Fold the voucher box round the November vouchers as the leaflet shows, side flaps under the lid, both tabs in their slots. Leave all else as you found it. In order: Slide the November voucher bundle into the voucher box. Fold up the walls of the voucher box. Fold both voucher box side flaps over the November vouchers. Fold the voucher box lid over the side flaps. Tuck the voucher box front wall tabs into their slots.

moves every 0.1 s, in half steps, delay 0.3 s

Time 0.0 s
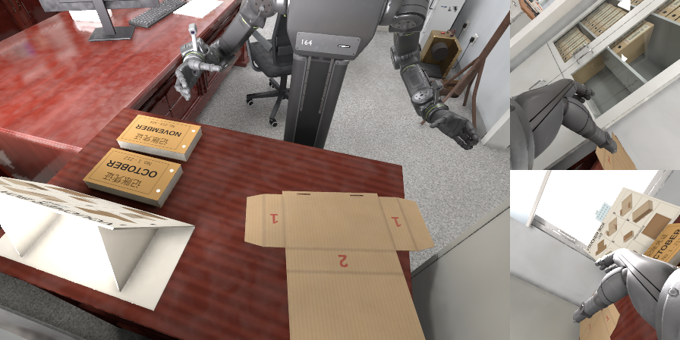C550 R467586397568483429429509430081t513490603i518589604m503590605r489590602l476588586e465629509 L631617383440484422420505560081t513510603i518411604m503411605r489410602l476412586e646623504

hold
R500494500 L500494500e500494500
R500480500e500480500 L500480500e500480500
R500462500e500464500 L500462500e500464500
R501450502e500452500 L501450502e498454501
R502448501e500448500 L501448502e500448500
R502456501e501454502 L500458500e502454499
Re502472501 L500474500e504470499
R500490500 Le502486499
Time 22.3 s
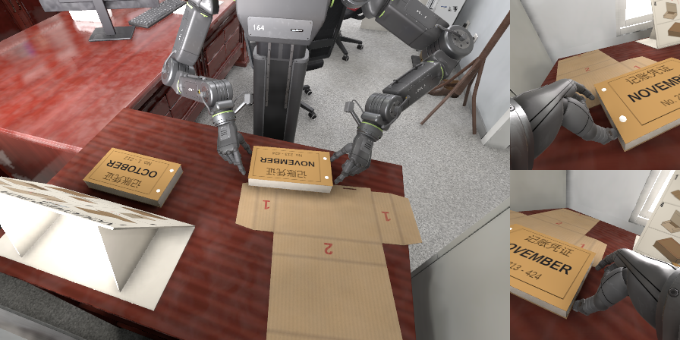C550 R493638377546588488486493401046t517500604i512581605m505537563r492534555l482532550e432623464 L555638369450586499511507599045t520498604i513419604m505463562r492466556l482467550e636587440

Lt495504500
L498500502
hold
hold
hold
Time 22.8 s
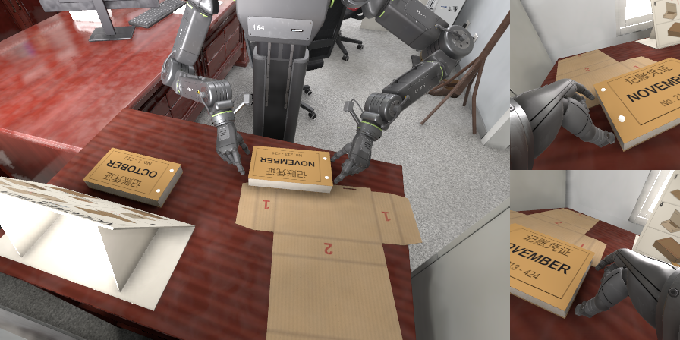C550 R492639377546588488486493401048t513498604i512581605m505537563r492534555l482532550e432623464 L555638369450586499510507599048t514501604i513419604m505463562r492466556l482467550e636587440

R507502495 L493502497
R514506489500498500500 L489504494500498500500
R520506488 L481504496
R523502492 L478500500
hold
R508494500 L489494504
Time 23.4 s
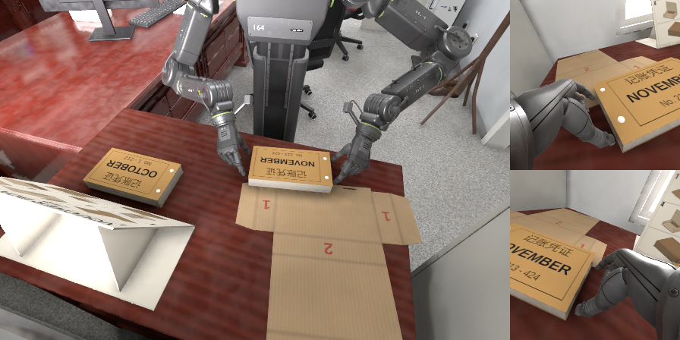C550 R493639376546588488486493401048t513498604i512581605m505537563r492534555l482532550e433623463 L554639368450586499510507599049t513502604i513419604m505463562r492466556l482467550e636588439

R505484503t504501500 L491482504i501500501
R506474501t505501500i502500500 L494472501t506500500
R511472492t507501500i503500500 L500472492i503501501
R519480480 L508480480t508499500
R530490464t509501500i504500500 L519490464t509499500
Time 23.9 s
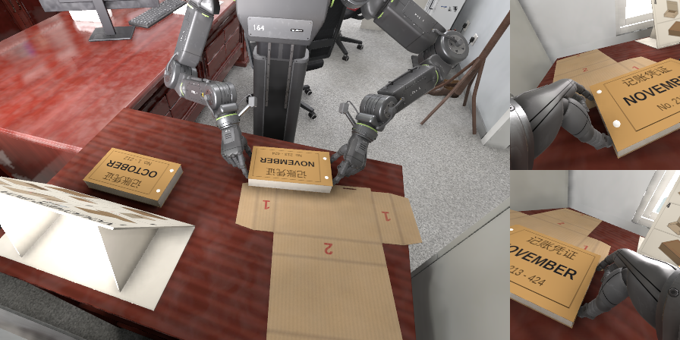C550 R495639374545588488487494401049t508497604i510581605m505537563r492534555l482532550e435623461 L552639368450587499509507599049t508502604i511419604m505463562r492466556l482467550e634590439

R539496448 L529496450i504501500
R548498434t510500500i504499501 L538498436t510499501
R555498426t511500500i504499501 L543498427t511500501i505502501
R560498421t512500500 L546498422
R562500421t513499500i504498501e552468423 L548498420t511499500i504503501
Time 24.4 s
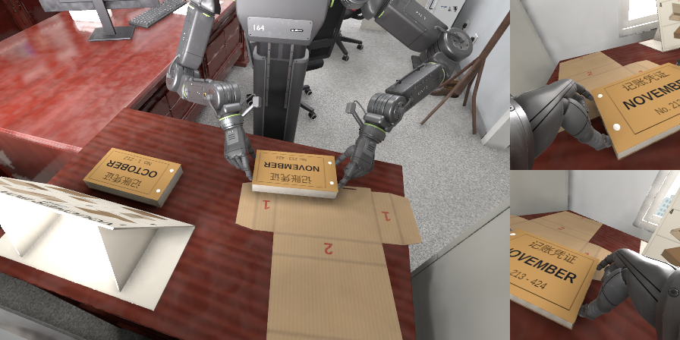C550 R499636369545589489487494401048t508499603i511582604m505537563r492534555l482532550e439623455 L556636362450587499510507599049t509502603i511418604m505463562r492466556l482467550e635588437

R559500424e540460423 L542500425t511499500i504503501
R552502431t514500500e540460433 L538500432t512499500
R542502445t514500500 L528500446
R535502459t514501501i504499501 L519502460t513499500
R526510477t515501501 L508510476i504503501
